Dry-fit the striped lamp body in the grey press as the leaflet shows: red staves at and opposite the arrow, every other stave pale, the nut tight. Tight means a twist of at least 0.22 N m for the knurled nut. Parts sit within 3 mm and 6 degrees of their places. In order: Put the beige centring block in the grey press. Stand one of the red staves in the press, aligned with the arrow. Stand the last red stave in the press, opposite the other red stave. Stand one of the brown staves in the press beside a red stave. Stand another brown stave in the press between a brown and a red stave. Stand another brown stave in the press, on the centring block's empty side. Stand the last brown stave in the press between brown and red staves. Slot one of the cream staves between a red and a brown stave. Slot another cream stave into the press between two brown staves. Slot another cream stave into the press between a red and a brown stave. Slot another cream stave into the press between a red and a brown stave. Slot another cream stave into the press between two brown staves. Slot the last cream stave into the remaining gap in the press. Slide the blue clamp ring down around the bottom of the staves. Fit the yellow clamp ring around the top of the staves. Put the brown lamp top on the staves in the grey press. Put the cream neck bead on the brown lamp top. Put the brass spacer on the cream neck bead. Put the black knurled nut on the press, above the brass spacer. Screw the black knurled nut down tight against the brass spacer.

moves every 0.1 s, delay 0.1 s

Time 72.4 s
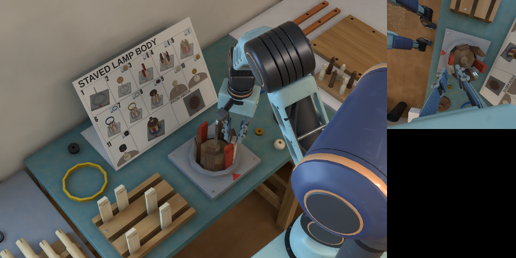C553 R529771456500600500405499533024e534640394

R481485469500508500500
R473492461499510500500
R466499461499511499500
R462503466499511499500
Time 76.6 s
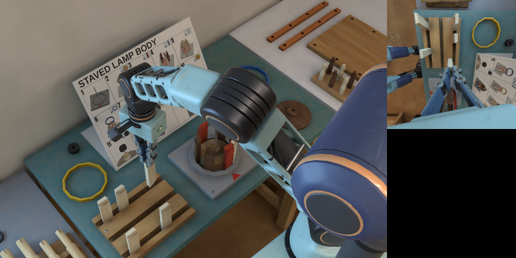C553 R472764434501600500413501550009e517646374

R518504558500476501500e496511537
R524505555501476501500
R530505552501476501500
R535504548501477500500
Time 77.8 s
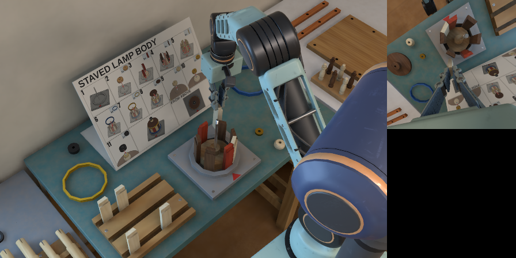C553 R523770482499600500415499447009e535648412

R524502474500485499500
R512502475499489500500
R505501485499494499500
R502501496
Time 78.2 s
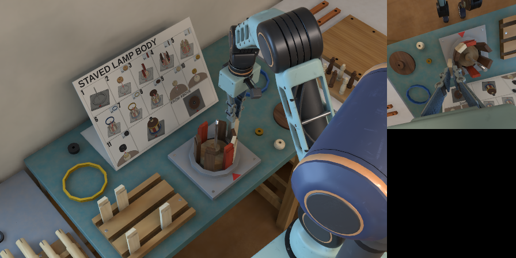C553 R530771473499600500425499433009e540643408

hold
R500500500500500500500
hold
R499500499
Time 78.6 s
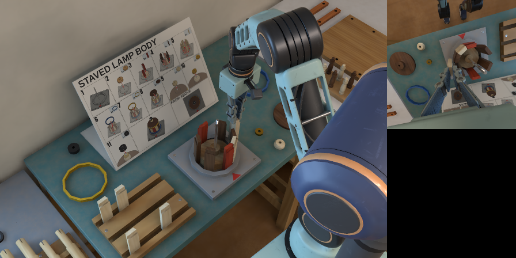C553 R530771473500600500426500433009e540643408

R496501497
R492501493
R491500492
R493501493
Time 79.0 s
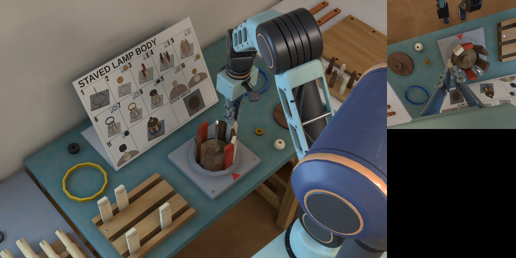C553 R528771471500600500426500433009e540643407

R496503496
R498506499
R499508500
R500509500
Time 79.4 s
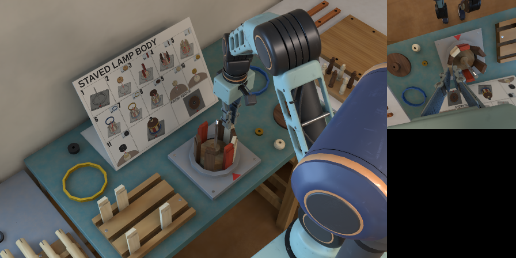C553 R527773469500600500426500433009e539643407

R501508500
R501507500
R500504500
hold
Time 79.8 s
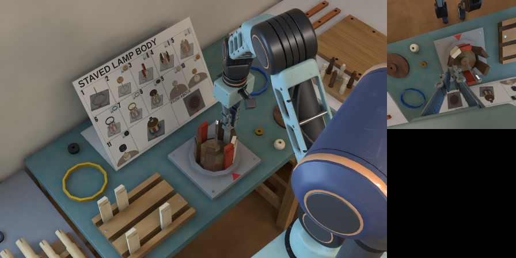C553 R527776469500600500426499433009e538644408

hold
R500500500500500500515
hold
hold
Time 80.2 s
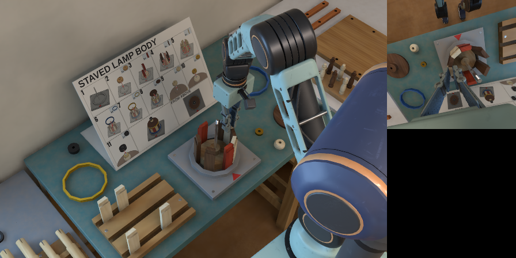C553 R527776469500600500426500433020e538644408

hold
hold
hold
R501489500500503500500
R502477498500506500500
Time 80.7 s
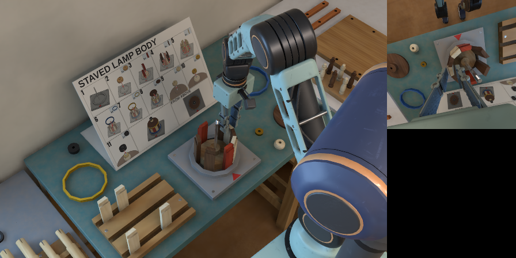C553 R527776469500600500426500433024e538644408

R505471490500511500500
R509474481500516500500
R509483470500520500500
R506493459500523500500
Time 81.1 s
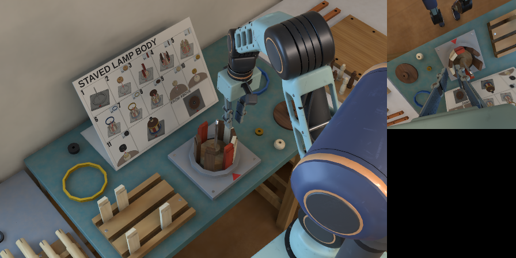C553 R530765464499600500414500449024e542639399

R493501453499525500500
R479505452499527500500
R467507454499529499500
R460507456499530500500
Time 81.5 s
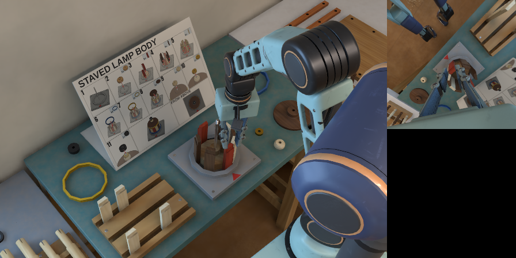C553 R522765441500600501400500492024e547633384

R456508460499530500500e484502483
R454508463499530500500e478504483
R452508463499530500500
R452507463499530501500
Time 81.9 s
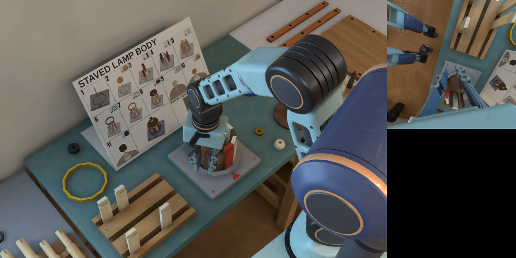C553 R505769426501600500405501531024e541634378

R454507462500529501500
R458507462500528501500
R468506468499523501500
R479503478499516501500
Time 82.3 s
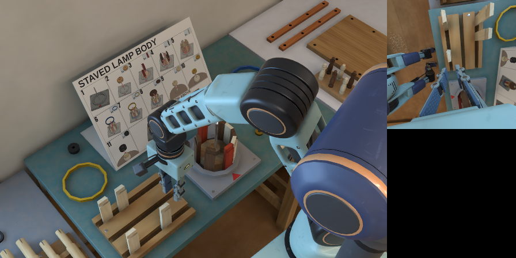C553 R485772408501600500428500570024e530638368

R490501489499508501500
R496500496500503501500
hold
hold
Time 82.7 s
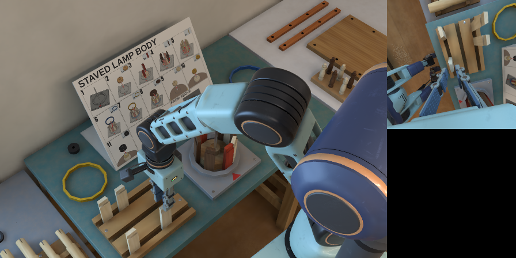C553 R483772405500600500434500575024e529638366

R501505501
R501510501
R500512501
R500512501
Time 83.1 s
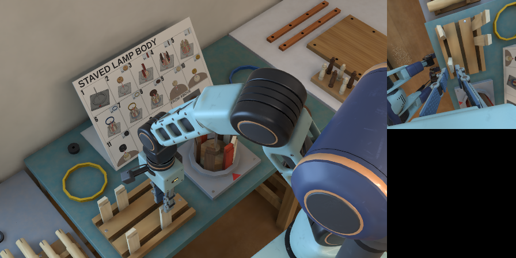C553 R483775405500600500434500575024e527639366

R500510500
R500506499
hold
hold
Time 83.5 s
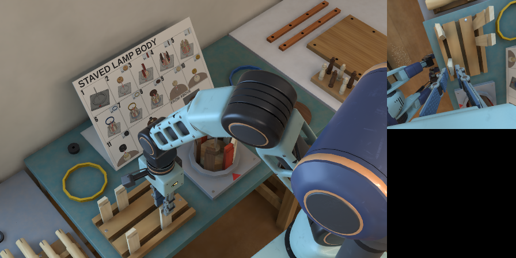C553 R483779405500600500434500575024e524641367

R500500501500499500476
hold
R500500500
hold
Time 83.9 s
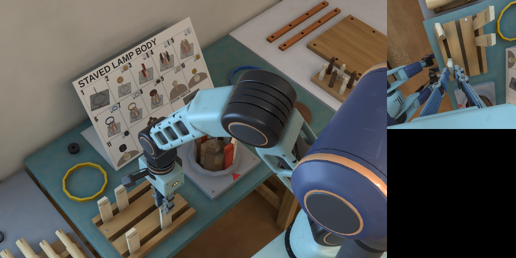C553 R483779406500600500433500574010e524641367

hold
hold
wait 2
R500489500500499500500
R500477501500496500500
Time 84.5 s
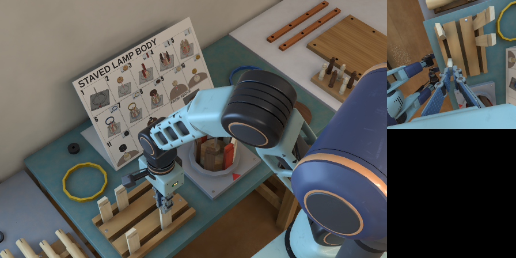C553 R483779405500600500433500574009e524641367

R503469507499486500500
R505469515500476500500
R507478528500469500500
R509487538500465499500
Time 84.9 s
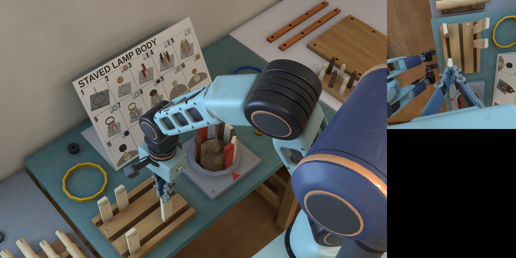C553 R484767409499600500420500559009e534636369

R508497544500463499500
R508502547500462500500
R507504548501462501500
R506505548501462501500e489510526
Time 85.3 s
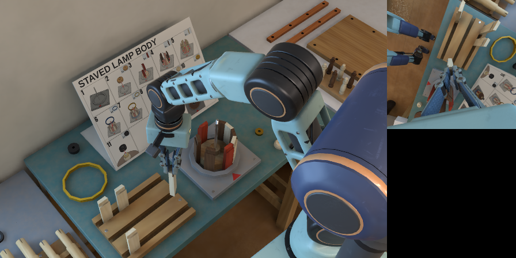C553 R487764427500600499400500508009e533637379

R506505548501461500500
R506505548501461500500
R507505548501461501500
R508505547501462501500
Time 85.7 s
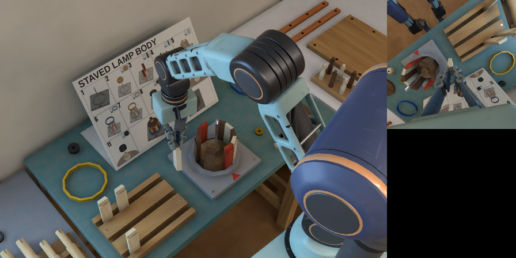C553 R490766448500600499412499452009e529642392

R510504546501462500500
R513504545501462500500
R519504541500463501500
R526504535500464501500
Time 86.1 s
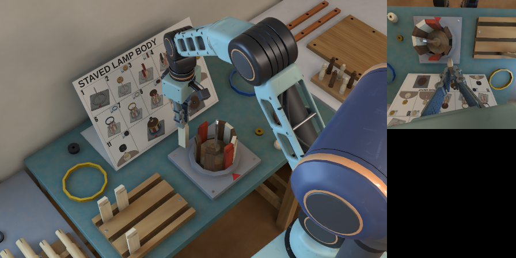C553 R494768468500600499453499412009e530648407

R533504523501465501500
R536504511501468500500
R532503502501473500500
R522502497500481500500
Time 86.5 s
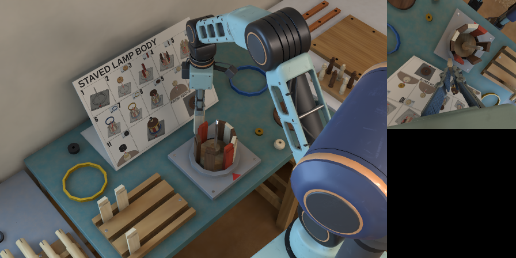C553 R507770479499600499504499400009e538649416

R512501497500490499500
R503500499
hold
R500500500500500500500
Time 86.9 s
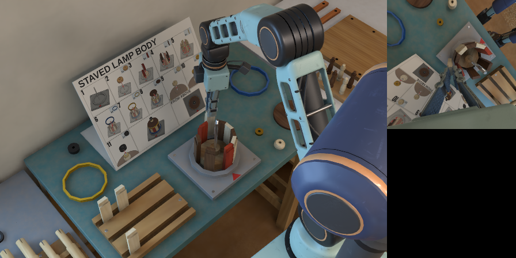C553 R513771478500600499522499402009e542647416

R500500500
R500500499
R501500494
R502501490
R503501489
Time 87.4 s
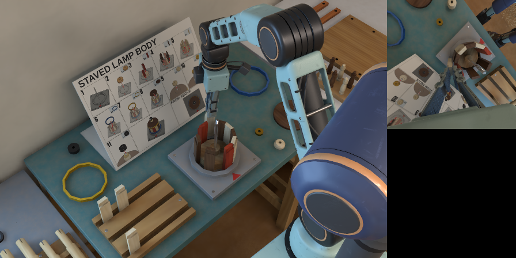C553 R514771477500600499522499402009e542647415

R503502490
R501503494
R500505498
R500508500
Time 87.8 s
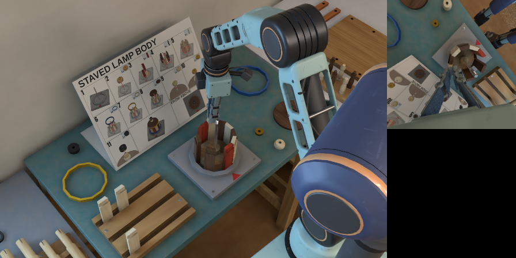C553 R515772473499600499522499402009e543645413

R500510500
R500508500
R500506501
R500504500
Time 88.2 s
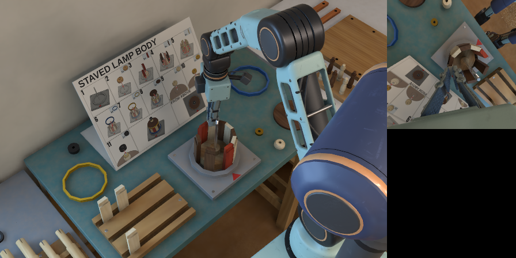C553 R515775473500600499522499402009e542647415

R500501500
hold
hold
R500501500500500501515
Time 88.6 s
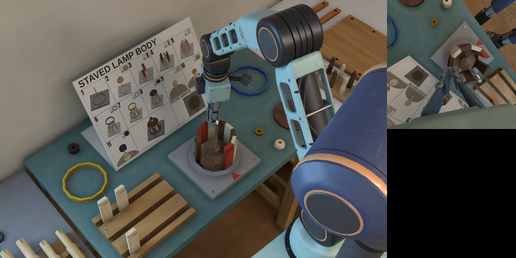C553 R515776473500600499522499402009e542647415

hold
hold
R500500500
hold
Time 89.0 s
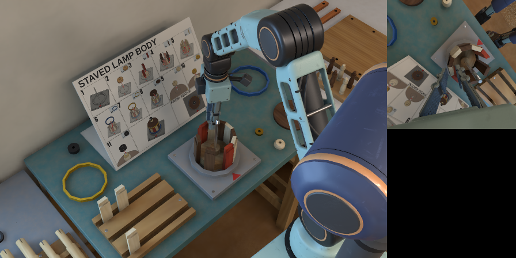C553 R515776473499600499522499402024e542647415

hold
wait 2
R499491499
R496483497500499500500
R487483488500496499500
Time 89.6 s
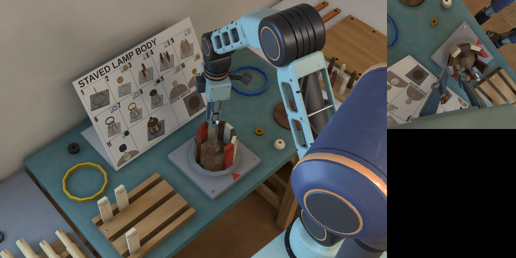C553 R514774473499600499522500402024e543646414

R475489478500493499500e491494484
R463494468500491500500e487495482
R456497462500490500500
R453500459500489500500
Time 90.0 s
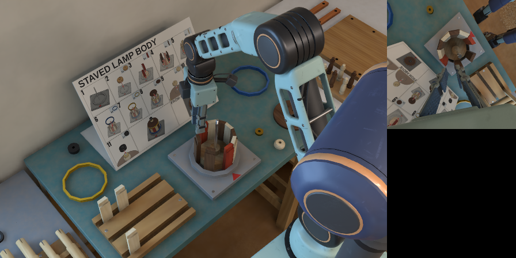C553 R502769462499600499532500405024e540643407

R453502458499489500500
R453503459500489500500
R453503459500489500500
R453503459500489500500
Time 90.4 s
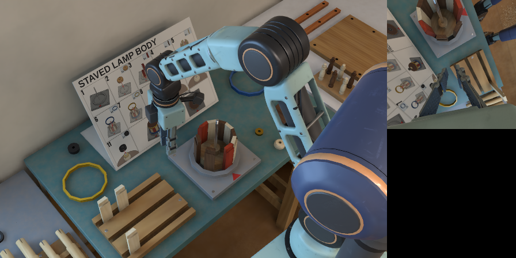C553 R482770444500600500548500412024e533643401

R453504459500489500500
R453504459500489500500
R456503461500490500500
R466502470499492501500
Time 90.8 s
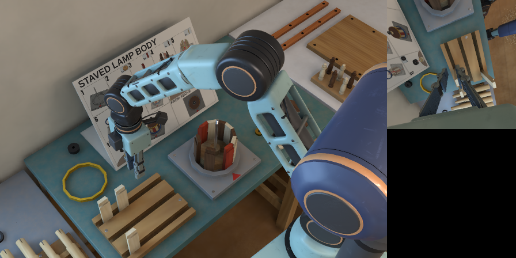C553 R459772424501600500563499422024e521648395

R476502479499494501500
R488501490
hold
hold
